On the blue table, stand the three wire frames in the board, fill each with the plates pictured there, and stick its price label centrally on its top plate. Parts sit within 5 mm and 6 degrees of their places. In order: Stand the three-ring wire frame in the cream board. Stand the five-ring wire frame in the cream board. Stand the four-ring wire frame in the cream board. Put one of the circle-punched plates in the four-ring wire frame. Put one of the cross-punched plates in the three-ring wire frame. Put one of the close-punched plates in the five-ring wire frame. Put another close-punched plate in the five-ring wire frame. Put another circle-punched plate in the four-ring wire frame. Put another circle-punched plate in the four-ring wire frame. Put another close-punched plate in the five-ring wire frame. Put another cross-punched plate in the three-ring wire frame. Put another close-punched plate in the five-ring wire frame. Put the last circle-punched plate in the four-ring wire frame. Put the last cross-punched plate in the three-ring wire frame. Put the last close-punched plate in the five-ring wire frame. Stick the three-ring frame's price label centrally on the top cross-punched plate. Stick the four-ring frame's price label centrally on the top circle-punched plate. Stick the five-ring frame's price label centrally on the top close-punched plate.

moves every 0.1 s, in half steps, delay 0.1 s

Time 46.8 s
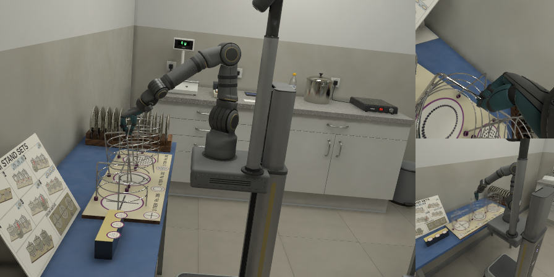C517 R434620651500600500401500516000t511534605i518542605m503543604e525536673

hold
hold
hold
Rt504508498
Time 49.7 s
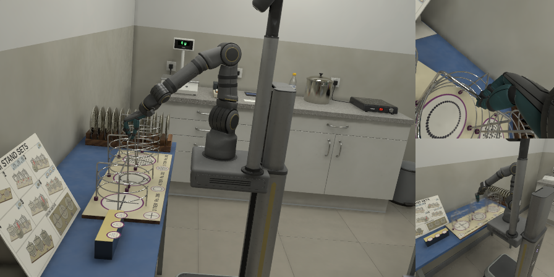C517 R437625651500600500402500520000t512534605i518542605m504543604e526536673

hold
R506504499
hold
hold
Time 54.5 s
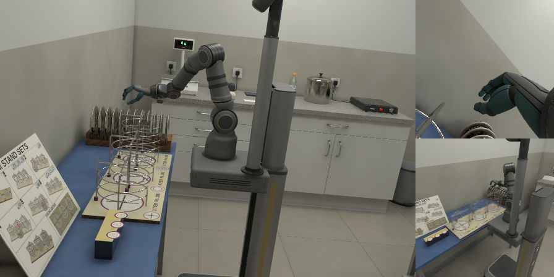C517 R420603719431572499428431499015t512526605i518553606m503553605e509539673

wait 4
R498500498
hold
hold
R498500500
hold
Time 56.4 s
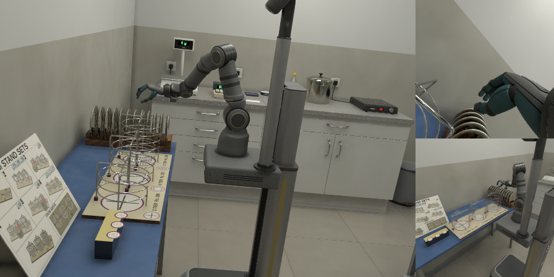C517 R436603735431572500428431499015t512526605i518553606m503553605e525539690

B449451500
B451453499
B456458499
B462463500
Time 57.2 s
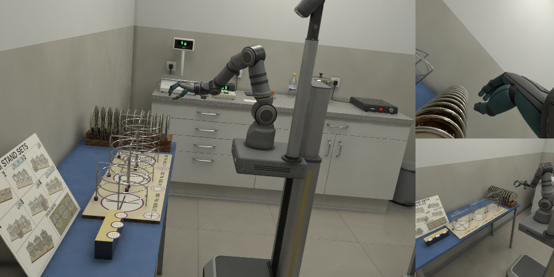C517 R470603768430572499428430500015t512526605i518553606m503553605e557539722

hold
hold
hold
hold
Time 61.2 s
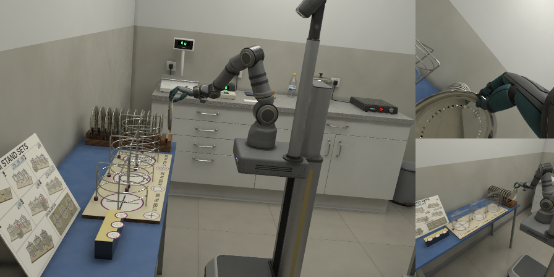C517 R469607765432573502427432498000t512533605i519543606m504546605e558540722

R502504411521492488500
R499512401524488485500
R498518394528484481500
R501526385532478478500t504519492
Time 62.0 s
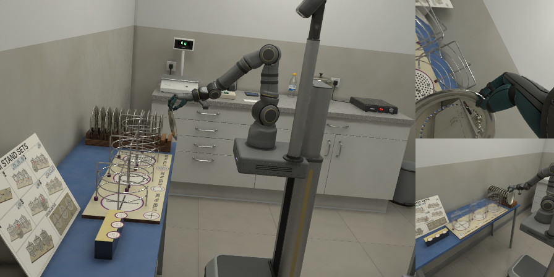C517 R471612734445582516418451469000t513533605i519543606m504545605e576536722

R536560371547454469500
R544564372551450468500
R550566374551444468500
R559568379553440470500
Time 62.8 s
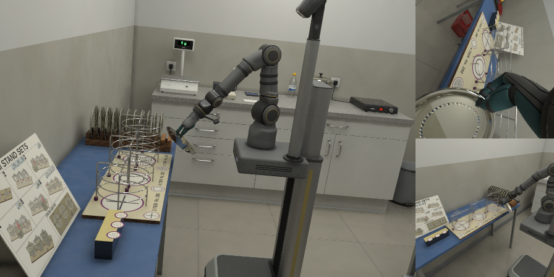C517 R487632695457583536448510415000t513533605i519544606m504545605e573536717

R578558405555416484500
R577556413555412486500
R573552419553408488500e475508457
R568546428551408492500e477510454
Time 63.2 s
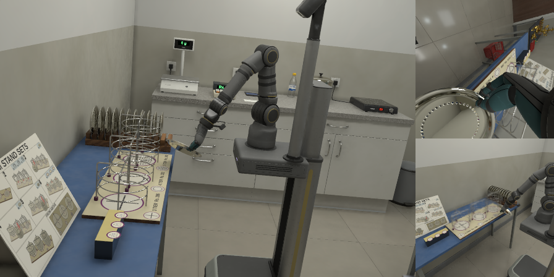C517 R498641679447575540490541409000t513533605i519544606m504545605e569537712

R561540435550408494500
R552534444548412497500
R543530451546414499500
R533524456542418499500
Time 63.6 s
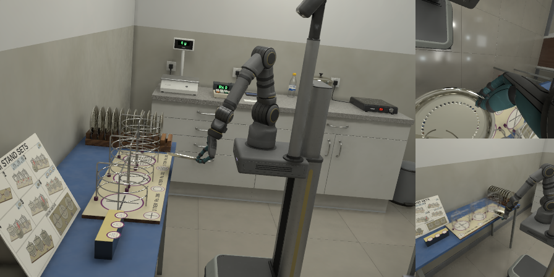C517 R508648668432567529534564431000t513533605i519544606m504545605e566539705

R524520461540424499500
R516514466536430500500
R507512469534436502500
R499508474528444503500
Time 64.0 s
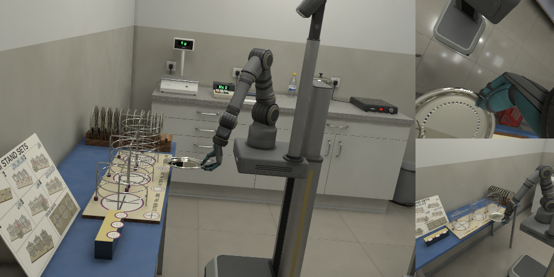C517 R513652660423562512557576468000t513533605i519544606m504545605e562541700

R493504477525452503500
R486502483518464502500
R481498488514474502500
R481498494508484501500
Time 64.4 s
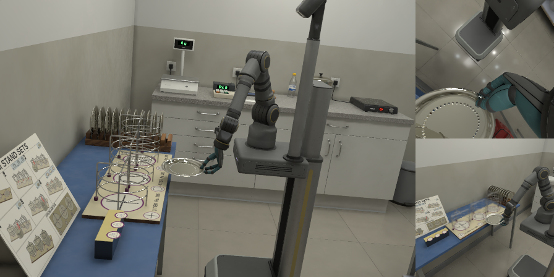C517 R512653655420561498561579497000t513533605i519544606m504545605e559543696

hold
hold
hold
hold
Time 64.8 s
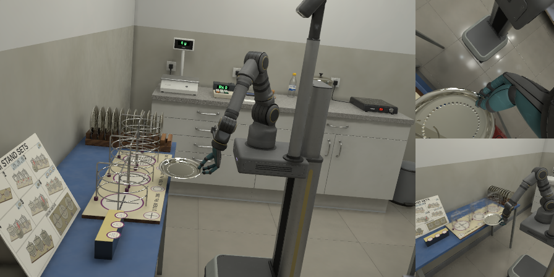C517 R510653654421560495560580504000t513533605i519544606m504545605e558544696

R498498502492502501500
R498498502486504500500
R500498502480506498500
R496498502479506496500
R476498503
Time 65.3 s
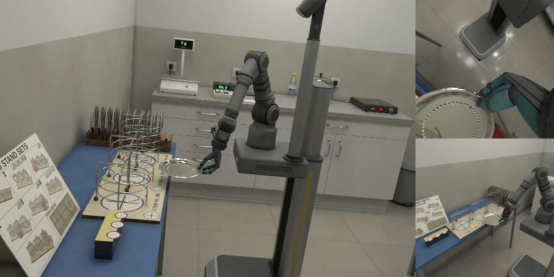C517 R510653654421560492561580499000t513533605i519544606m504545605e558543697

R448500502492502499500
R409500500
R379500500
R359498502
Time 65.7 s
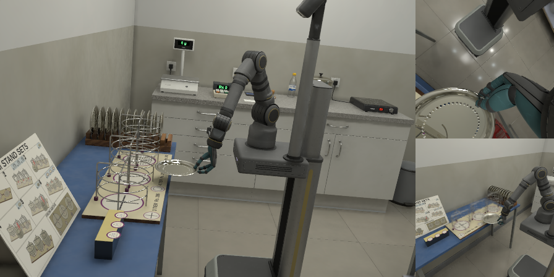C517 R504653654421561490562578493000t513533605i519544606m504545605e555544698

R351498503
R357498502
R369498501
R391500500
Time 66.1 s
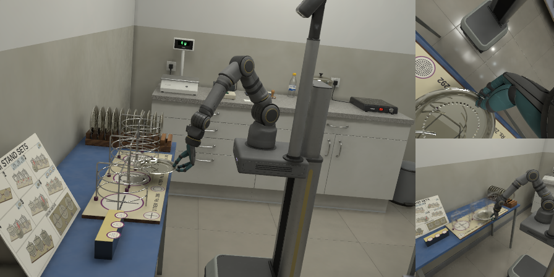C517 R481653654421561490562578493000t513533605i519544606m504545605e542551699

R414500502
R438506501
R456512501
R472518501
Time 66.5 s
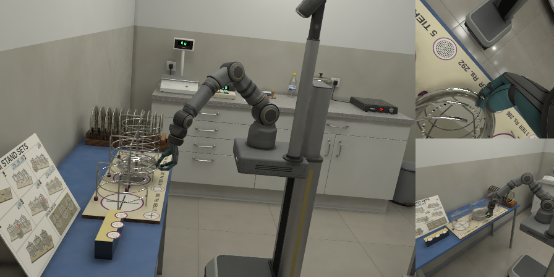C517 R465653654421561490562578493000t513533605i519544606m504545605e533558700

R484520502t502515494i498491496m500497499
R492514501t500505499i499497499m500499500
R496508500t500499500i500501500m500501500
Rt500499500i500501500m500501500
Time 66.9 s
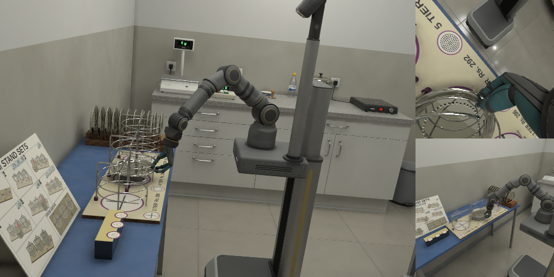C517 R462656654421561490562578493000t513532605i519544606m504546605e530561699

Rt500498500i500502500m500502500
R500500502t500498500i500502500m500503500
Rt500495499i500507499m500506499
Ri500509499m500506500
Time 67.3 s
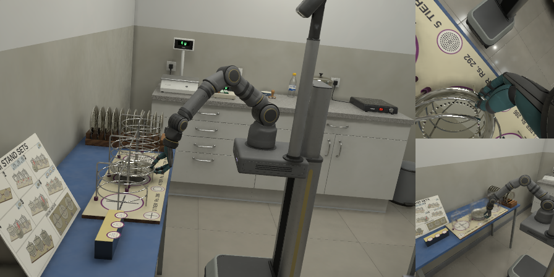C517 R461657654421561490561579493005t513530605i519547606m504548605e530562699

Ri499506499m500503500
Ri499502500
R506496501e508494495
R516490502i499499500e516486496
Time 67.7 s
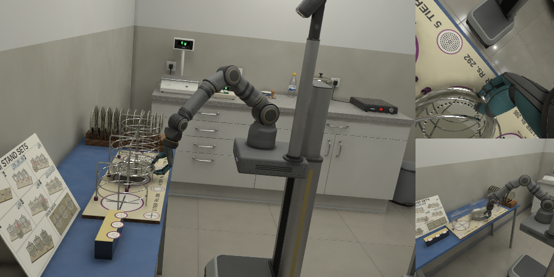C517 R462657654421561490561579493015t513526604i519554605m504553605e530562699

R538480502
R561470503
R572466512498506500500
R565470525494516503500
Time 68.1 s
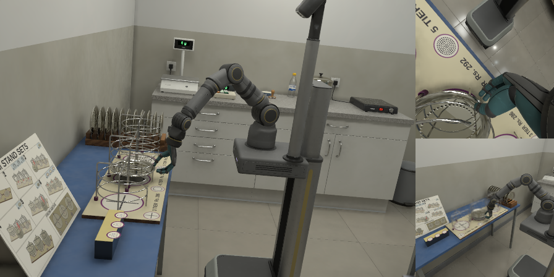C517 R466655654421560490561579493015t513526604i518553605m504553605e534558699

R551476545490528503500
R535482562487540506500
R523484578483550506500
R514486589477558507500
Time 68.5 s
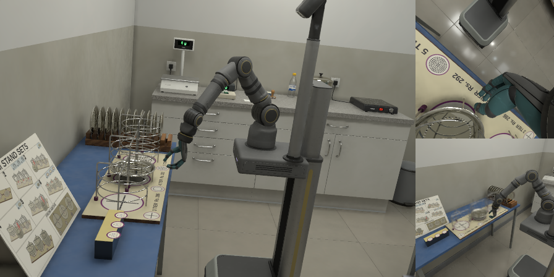C517 R476650659419559497558579482015t513526604i518553605m504553605e542550701

R507486600473564507500
R502488608467570508500
R497486615463574510500
R494486621459578511500
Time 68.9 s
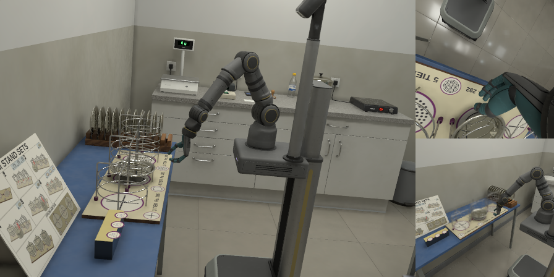C517 R478648675419556516544577453015t513526604i518553605m504553605e549545705

R492482624457580513500
R490480628455582515500
R487476630454584519500
R485474633452584523500
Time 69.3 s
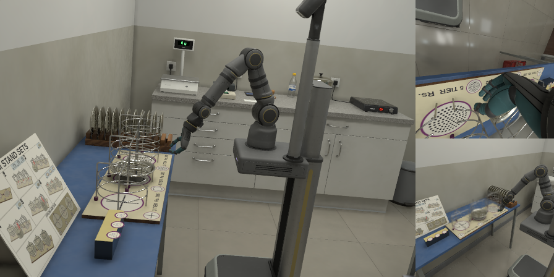C517 R477646695427557537512564424015t513526604i518553605m504553605e554541712

R483470633449584528500
R483466631447580530500
R480462627443578533500
R476456624440574535500
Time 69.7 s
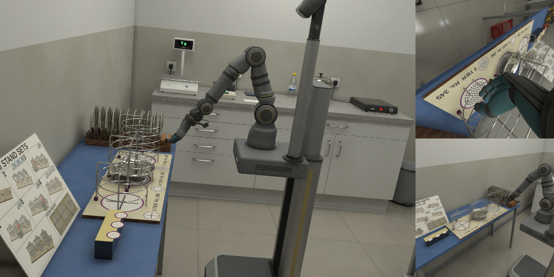C517 R475641716440561552465539414015t513526604i518553605m504553605e558539719

R473452620436568539500
R471448616432564542500
R472446612428556542500
R474444608426548543500
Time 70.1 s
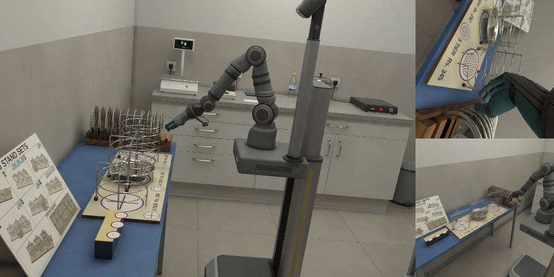C517 R471634735448568551430500429015t513526604i518553605m504553605e561539724

R477446603426540541500
R481448597426534539500
R484454590427526534500
R485460584429520532500
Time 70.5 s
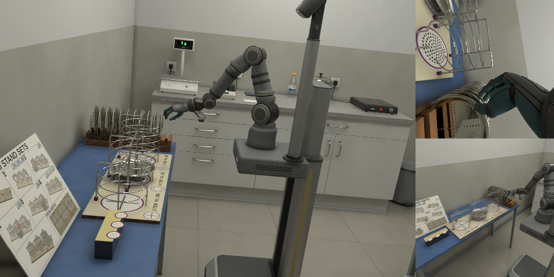C517 R467626752443574536420458457015t513526604i518553605m504553605e560540730

R488472576432514526500e488518558
R490484568438510521500
R492494555447506516500
R491506541459502511500
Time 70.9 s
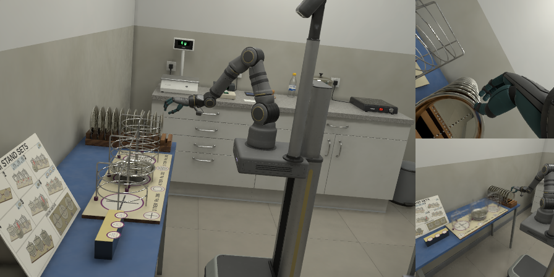C517 R465620764434574513425435485015t513526604i518553605m504553605e558543738

R491510525472500505500
R494510515
hold
hold
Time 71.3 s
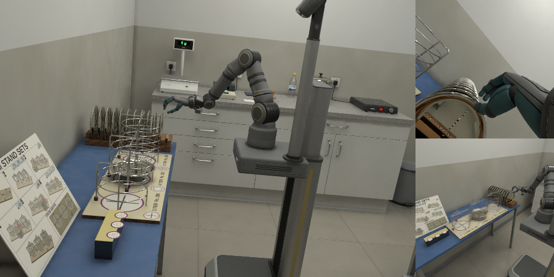C517 R463621769430572499428430499015t513526604i518553605m504553605e556546744

hold
R486514500
R476526501
R468532500
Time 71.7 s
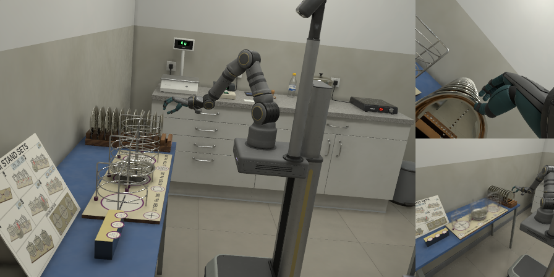C517 R462622769430572499428430499015t513526604i518553605m504553605e556546745

R472530501t500502500i500499500m500498500
R480520500t500504500i500496500m500496500
Rm500496500
Rt500504500i500496500m500496500
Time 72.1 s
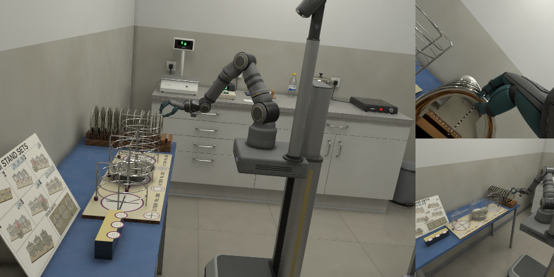C517 R458627769430572499428430499010t513528604i518551605m504550605e552550748

Rt500503500i500496500m500496500
R498500500t500503500i500496500m500496500
Rt500503500i500496500m500495500
Rt500504500i500495500m500501500
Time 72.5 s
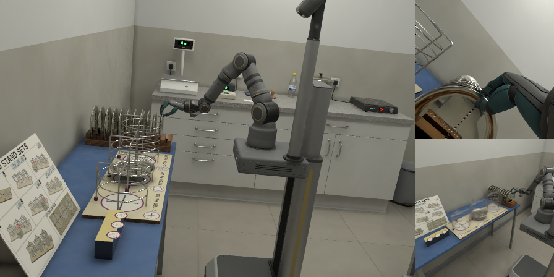C517 R458627769430572499428430499003t513531604i518546605m504546605e551550748

Rt500502499i500498499m500499499
Rt501509497i499494497m500497498
Rt501515494i499490495m500494497
R500494500t501516493m500494497
R500482500i499490495m500494497
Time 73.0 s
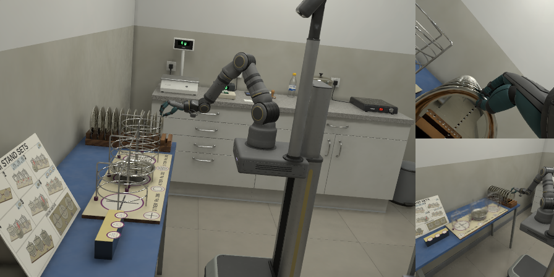C517 R458627769430572499428430499000t513533604i518545605m504545605e551551749

R500462500i499490496
R500438500
R500418500m501495498
R500408500
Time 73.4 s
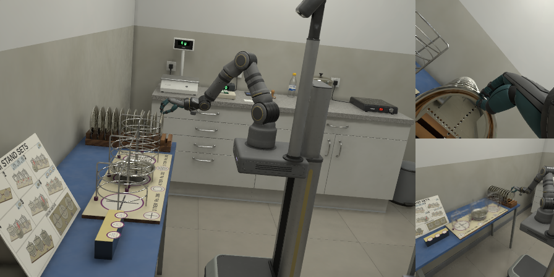C517 R458623769430572499428430499000t513533604i517544605m503545604e553548746

R503414490504502496500
R511432469513506490500
R518454444520506484500
R520472423528506481500
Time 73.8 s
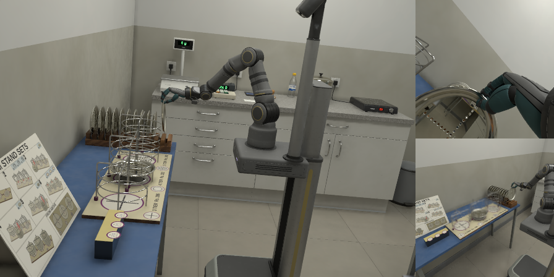C517 R458609768432573501427432498000t513533604i517544605m504545605e559542738

R518484407530502477500
R516492396531498474500
R519498383531492472500
R522504375529488473500
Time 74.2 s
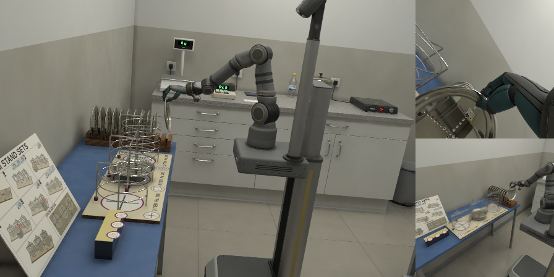C517 R462606755441579515419442490000t513533604i517544605m504545605e567537726

R527508366529482471500
R530514360527478471500
R536518353527472471500
R539522347527468471500
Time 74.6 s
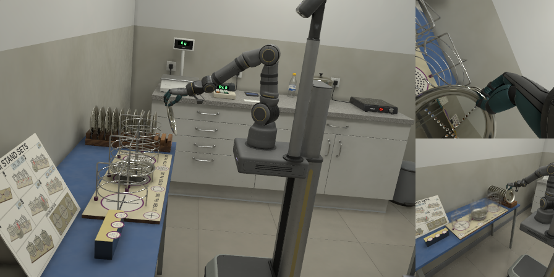C517 R466607734452584524413457475000t513533604i517544605m504545605e575536716

R543528342527462471500
R546532338527458471500
R552538333529454471500
R557542331529448471500
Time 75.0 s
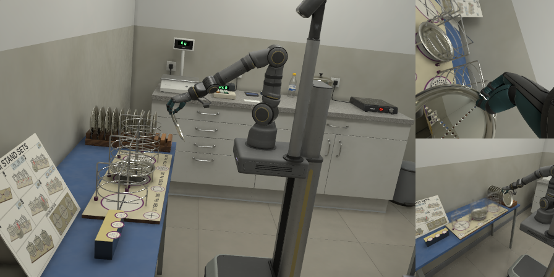C517 R473611709460587529415477453000t513533604i517545605m504544605e581536713

R565544326531440472500
R571544323531434472500
R581546324533426474500
R587546325533422474500
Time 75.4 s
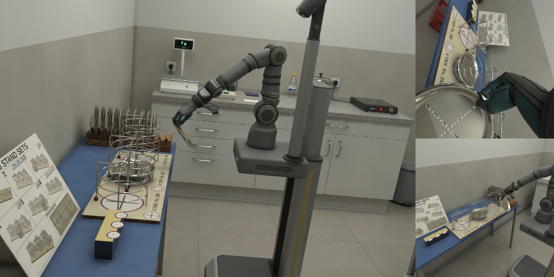C517 R483617682464587533431499427000t513533604i517545605m504544605e578536715

R595546328534416476500
R600544334534414478500
R607542341532410480500e438518451
R610542351532408484500
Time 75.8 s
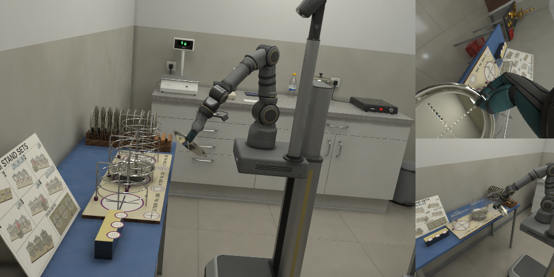C517 R498625654461586533470523407000t513533604i517545605m504544605e569537711

R613544358533406486500
R612546369535406492500
R611548379536408496500
R608550389536408502500
